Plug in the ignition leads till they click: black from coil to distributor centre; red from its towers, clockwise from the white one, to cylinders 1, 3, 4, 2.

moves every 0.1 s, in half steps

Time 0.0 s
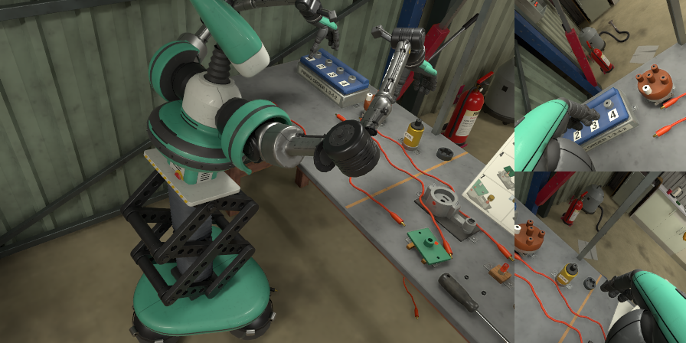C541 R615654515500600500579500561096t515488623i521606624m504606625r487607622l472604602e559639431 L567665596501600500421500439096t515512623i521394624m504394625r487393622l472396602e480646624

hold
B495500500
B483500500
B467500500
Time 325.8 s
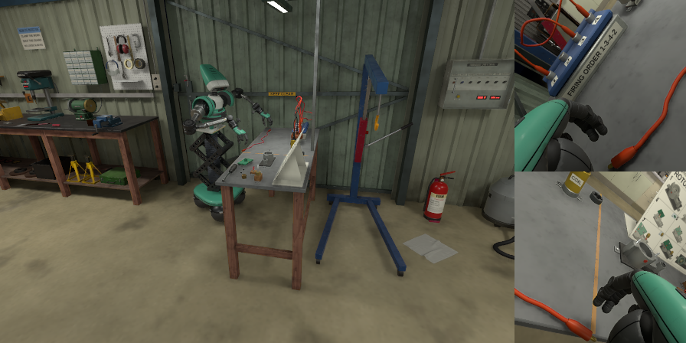C523 R464670805502600494583496445046t515516624i523578626m506577626r490540566l478539559e362628792 L523669954517598510414510550047t515484625i523422625m507422626r490460566l479461559e448597999

L500498500
R500496500500500498500
hold
hold
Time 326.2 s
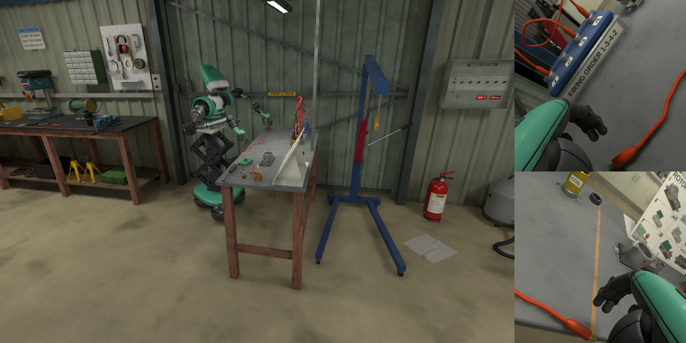C523 R464669805502600494583495445046t515516624i523578626m506577626r490540566l478539559e362630792 L523668954517598510414510550047t515484625i523422625m507422626r490460566l479461559e448597999

R509528496498502500500t500501500i500498500m500498500 L508530499500502500500t500498500i500502500m500502500
R515552491496502501500t500505500i500495500m500494500 L513556495t500495500i500505500m500506500
R513558494496502503500i500495500 L511562496t500495500
R508550497496502503500t500504500i500494500m500494500 L508552497t500495500i500505500m500506500
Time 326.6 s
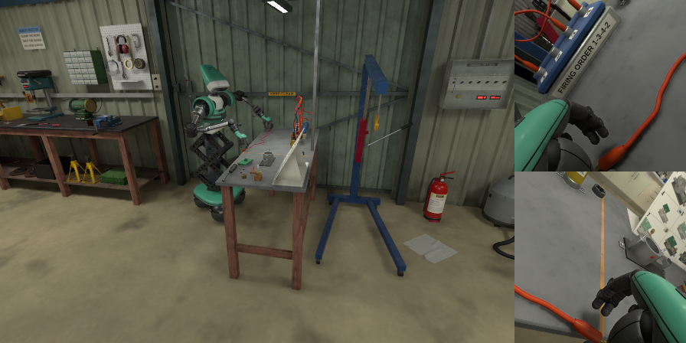C523 R466679804501600492583495444037t515521624i523573626m506572626r490540566l478539559e364635794 L525678953517598510414510551037t515480625i523427625m507428626r490460566l479461559e451604999

R504540497496500501500t500504500i500494500m500494500 L504542497t500496500i500505500m500506500
R502532498i500494500m500494500 L504532497t500496500i500505500m500506500
R500518500t500504500i500494500m500494500 L502518500t500495500i500505500m500506500
R500508500t500504500i500494500m500494500 Li500505500m500506500
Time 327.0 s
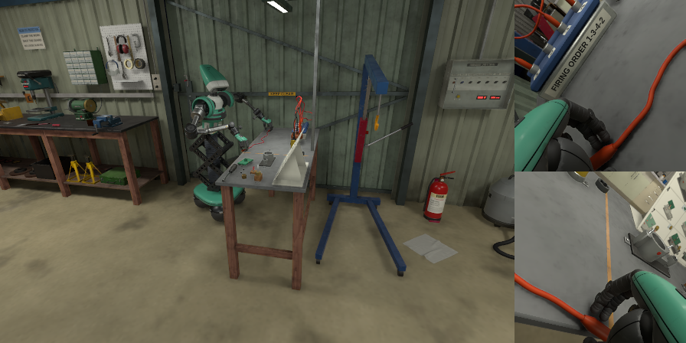C523 R466684803501600491583494444026t515525624i524566626m506564626r490540566l478539559e364639796 L525682952517598510415510551027t514477625i523433625m507436626r490460566l479461559e452609999

Rt500504500i500494499m500494499 Lt501494500i500505500m500506500
Rt500504500i500493499m500494499 Lt501494500i500505500m500506500
Rt500504500i500494500m500494500 Lt502493500i500505500m500506500
Rt500505500 L504514501500500498500t502492500i500505500m500506500
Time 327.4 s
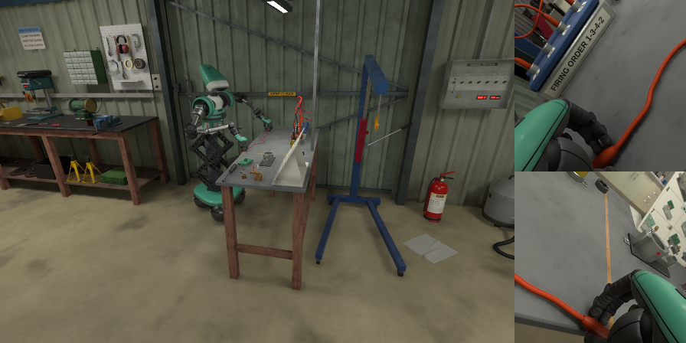C523 R467684803501600490583494444016t515529625i524560626m506558626r490540566l478539559e364639796 L525682952517598510415509551019t513476625i523440626m507443626r490460566l479461559e452609999

Rt499500500i500494500m500501500 Lt502491499i500506500m500507499
Ri500493499m500501499 Lt502490499i500506500m500506499
Ri500492499 Lt502495499i500506500m500501499
Rt501507499i499496499m500497499 Lt502495499i500502500m499503499
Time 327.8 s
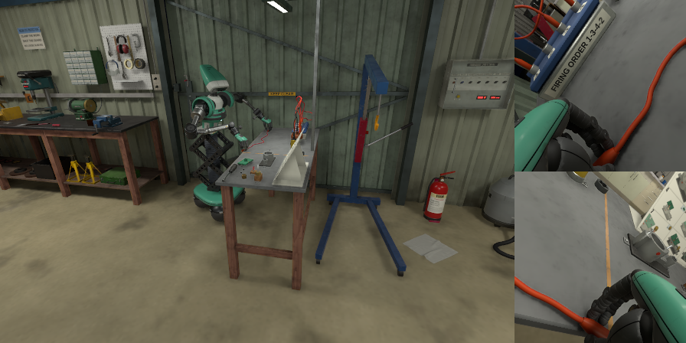C523 R467684803501600490583493444015t515527625i525556626m506559625r490540566l478539559e364639796 L525682952518598510415510551012t513473625i524446626m507446626r490460566l479461559e452609999

Rt502517495i498494497m499493497r500500498l501500498 Lt503486497i499504498m499507497r500500499l500500499
Rt503525491i497490495m499489495r500500497 Lt504477493i498508496m499511495r500500497l500500497
Rt503526491i497487495m499489495r500500497l501500497 Lt505471490i498510495m499513493
Rt502524492i497487495r500500497 Lr500500497l501499497
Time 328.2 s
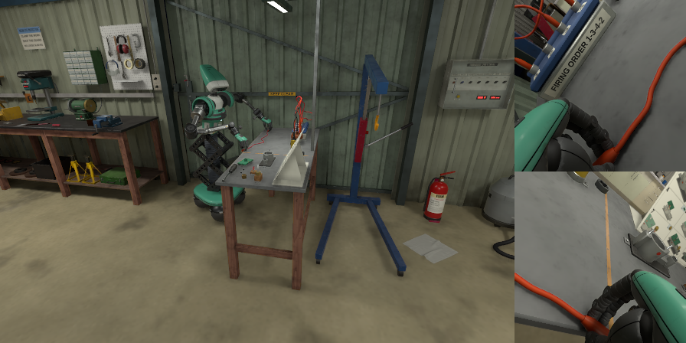C523 R467684803501600490583494444011t515531624i524556626m506557625r490540563l479539557e364639796 L525682952518598510415510551010t513471625i524447625m508447626r490460563l479461557e452609999

Rr500500497l500500498 Lr500500497
Rr500500497l500500498 Lr500500497l501499498
Rr500500497l500501498 L502512502r500500497l500500498
hold
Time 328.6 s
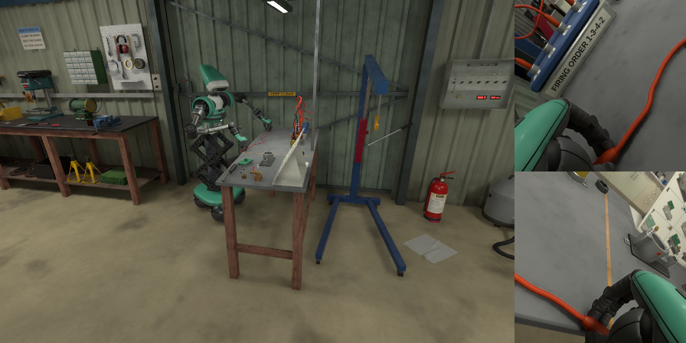C523 R467684804501600491583494444011t515531624i524556626m506557625r490540559l479540554e364639796 L525682952518598510415510551009t514471625i524447625m509447626r490460560l479460554e452609999

Rr500501497l500501498 Lr500499497l500500498e498510500
Le496516501
Le492522501
Rr499501499l500501498 Lm496513493r499499499l500499499e490528502
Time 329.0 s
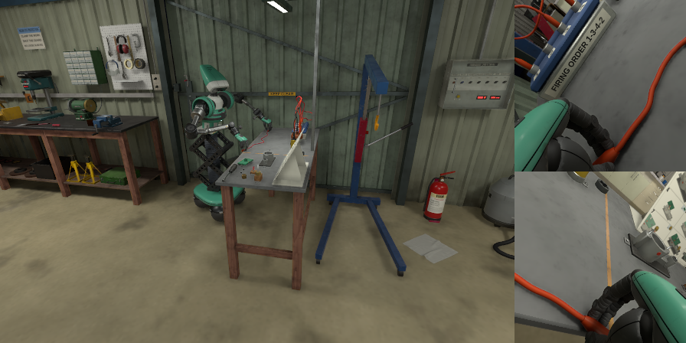C523 R467684804501600491583494444010t515531624i524556626m506557625r490541557l479541552e364639796 L525682952518598510415510551009t514471625i524447625m509447626r490459557l479460552e451611999

Le484538503
Le478556500
Rm500489495r500502499 Lr500499499l500499499e471570497
L502512502e464584492
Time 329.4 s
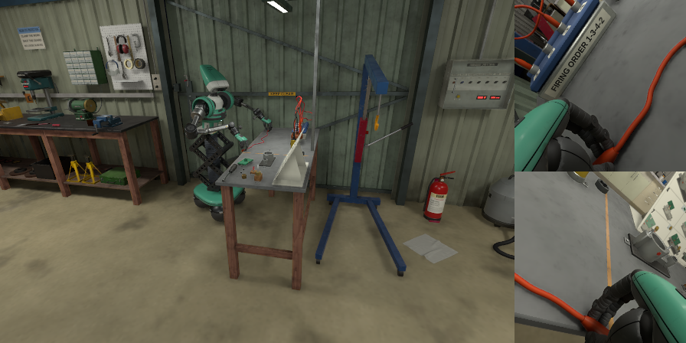C523 R467684804501600491583494444010t515531624i524556626m506557625r490542556l478542551e364639796 L525682952518598510415510551009t513471624i524447625m506447626r490458556l478458551e447620999

Le463588487
L502512502500502500500e461588479
Le462586472
L502512500e463586464
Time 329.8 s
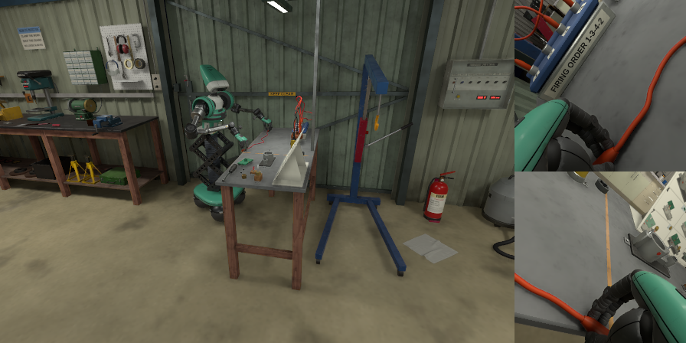C523 R467684803501600491583494444010t515531624i524556626m507557625r490543556l478542551e364639796 L526682952518598510415510552009t513471624i524446625m506447626r490458556l478458551e440637999

Le471568467
Re499522514
Re498538523
R502500500504502499500e491530520 L502508502494500503500
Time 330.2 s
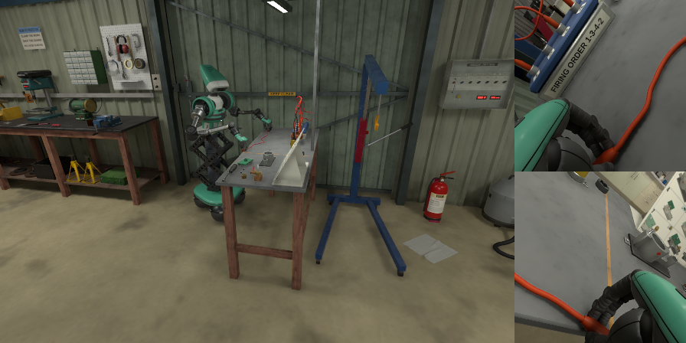C523 R467684804501600491583494444010t515531624i524556626m507557625r490543556l478542551e364642798 L525682952518598510415510551009t513471624i524446625m506447626r490458556l478458551e437645999

R500492498515502491500e477502508 L503500504482500512500
R499480496527500483500e460480501 L505490503471500518500
R498472498536500477500 L502478502463500521500
R500468500540500472500 L500468500458500524500t504475491i497509496m499512493r500499499
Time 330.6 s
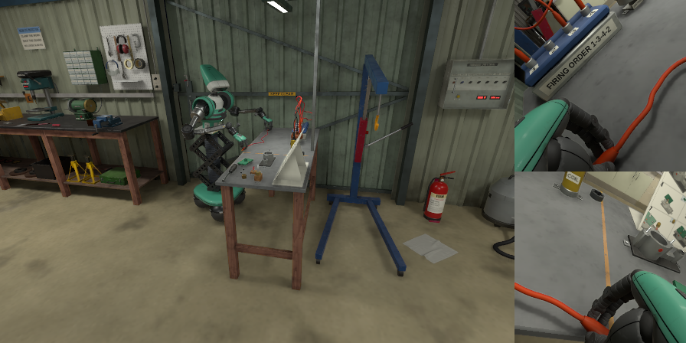C523 R467679804514598512582495443010t515531624i524556626m507556625r490543556l478542551e356641799 L526679952505599489414510549009t514471624i524446625m506447626r490458556l478458551e436644999

R500466502544500472500 L498462498454500527500t503480494i498507497m499510495
R503462504545500469500 L497458494452500527500
R507456507545500469500 L496456491452500527500
R510450508540500472500 L494450489458498524500
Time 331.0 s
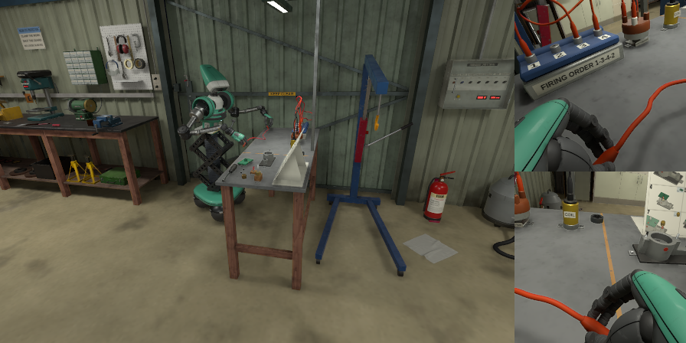C523 R469670806535584541581495441010t515531624i524556626m507556625r490543556l478542551e348642804 L524670950486589456412509546010t514471624i524445625m506447626r490457555l478458551e436646999

R512438508525502481500 L491440496472496513500
R520424509514504489500 L492426501483490505500
R539408511514504489500 L496412503482482501500
R556404514518506487500 L506400501478474500500
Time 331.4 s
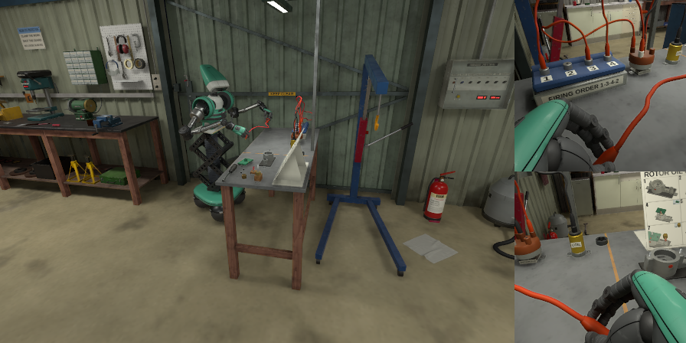C523 R476653809545574551578495438010t515531624i524556626m507556625r490543556l478542551e351643803 L523653949488580441407512535010t514471625i524445625m506447626r490457555l478458551e435647999

R573406519519508484500 L520396496476470500500
R586414523517508485500 L539398491474470501500
R598424523517508483500 L563410486473470499500
R606436525519508482500 L582428481473470499500
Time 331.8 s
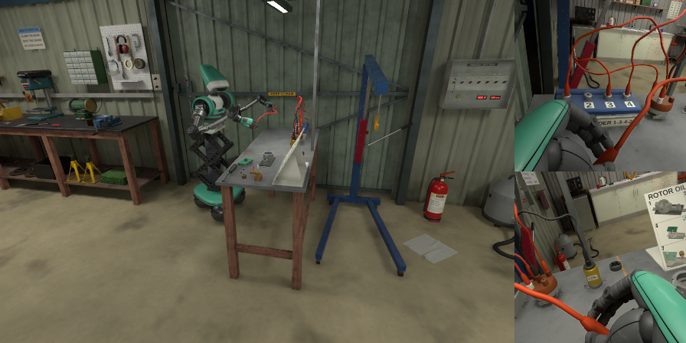C523 R495635813556561557574494433010t515531624i524556626m507556625r490543556l478542551e368641796 L533632946502567426402516512010t514471625i524445625m506447626r490457555l478458551e440646999

R613448528521508482500 L595448474473470499500t502478493i498509497m499511494
R618460531519508482500 L603466473473468499500t502476492i497510496m499512494
R620472535519508482500 L608484470473468499500t503473491i497511496m499513493
R623484536519508482500 L610500469471468499500i497511495
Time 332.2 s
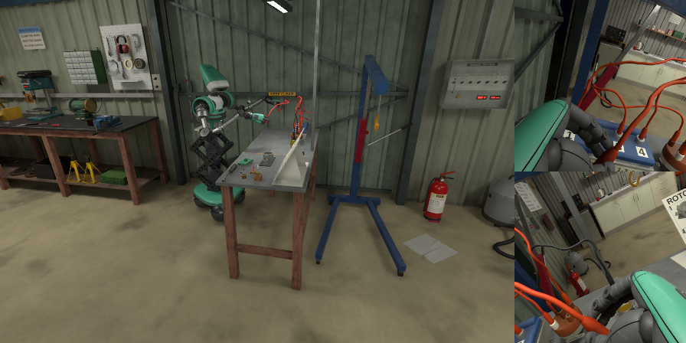C523 R520626820565545561570496429010t515531624i524556626m507556625r490543556l478542551e394648801 L556625940520552417402516487009t514470624i523445625m506447626r490457555l478458551e453642999

R625498536519510482500 L610514467471468499500t503474491
R625510536519510482500 L607526464473468499500
R625524536519510482500 L607536462475468498500
R621540537519510482500 L603546461475468498500
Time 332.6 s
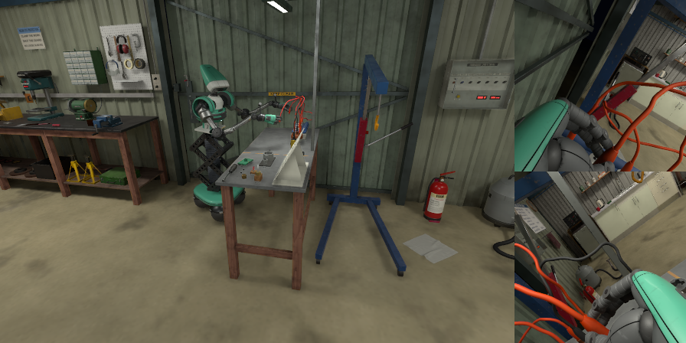C523 R547628827573527562565497424010t515531624i524556626m507556625r490543556l478542551e415651815 L580629933538535414408511463009t513470625i523445625m506447626r490457555l478458551e465649997

R615556538519510482500e575498576 L598554459473468499500
R605568538517508485500e568488569 L588558459475468498500
R586574535516508485500e559484564 L572560458480472500500
R567572532512508488500 L556556461484478499500
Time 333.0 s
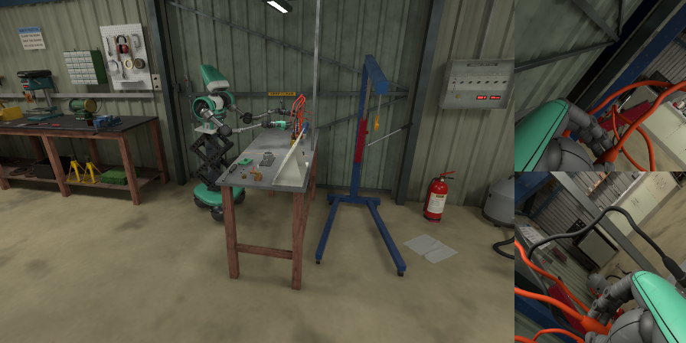C523 R568641834578511561561500421010t515531624i524556626m507556625r490543556l478542551e430648829 L598640925555520419417503444009t513470625i523446625m506447626r490457555l478458551e471654974

R548564530509506492500 L540550466490486500500
R531548523 L526540475494492501500
R514528510 L510522486
Rt502524491i498489496 L501506496500498500500
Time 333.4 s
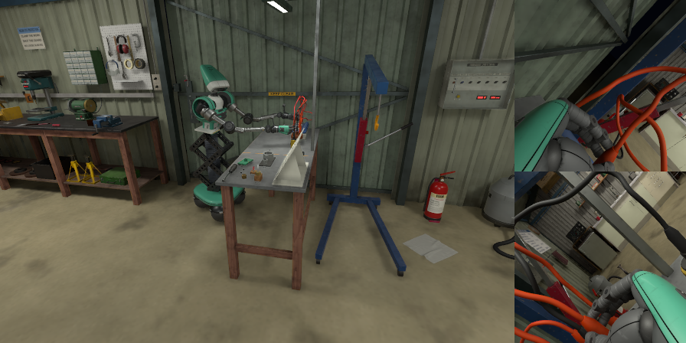C523 R574648838580508560560500420010t515531624i524556626m507556625r490543556l478542551e437643834 L603646921559516421420500440009t513470625i523446625m506447626r490457555l478458551e473653963

R498502500 Lt502479493i499508497m499511494
Lt501481494i499507497
hold
hold
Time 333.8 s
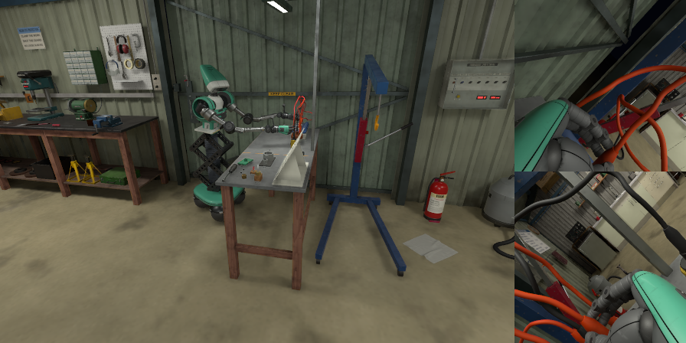C523 R574649838580508560560500420010t515531624i524556626m507556625r490543556l478542551e437643835 L603646921559517421420500440009t513470624i524446625m507446626r490457555l478458551e473654963

hold
R498500500
hold
hold
hold
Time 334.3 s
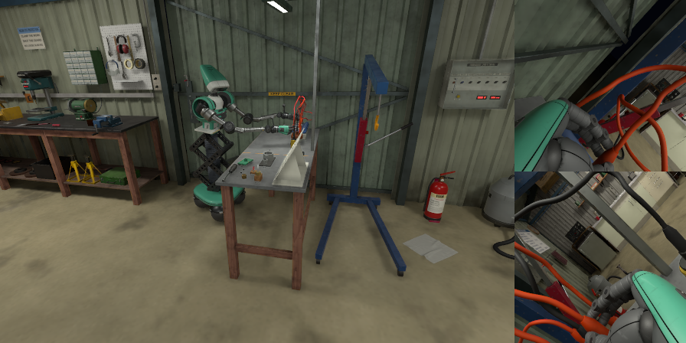C523 R573649838580508560560500420010t515531624i524556626m507556625r490543556l478542551e436643835 L603646921559517421420500440009t512470624i524446625m507446626r490457555l478458551e473654963

R498504500 L500502500500492500500
R496506499 L501504504500484500500
R495506497 L503506504500480500500t503480494
L503506504500482500500
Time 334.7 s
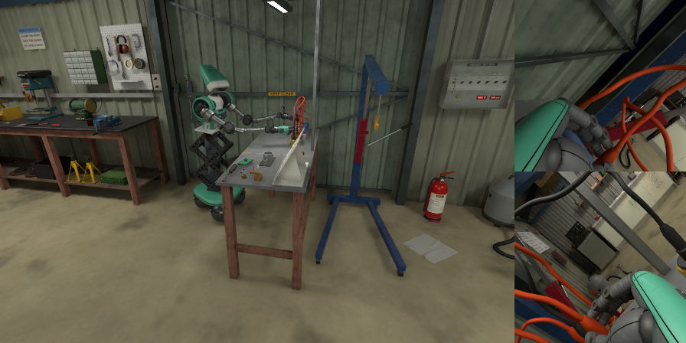C523 R573650838580508560560500420010t515531624i524556626m507556625r490543556l478542551e436644835 L603648922566517427426500433009t512470624i524446625m507446626r490457555l478458551e471655955

R500502500 L500510502500488500500t504477493i498509497m498513493
R500506500 L500510502t503480494i498507498m498512494
R500508500 L500510502t503481494m499511494
R498510500 L500508500
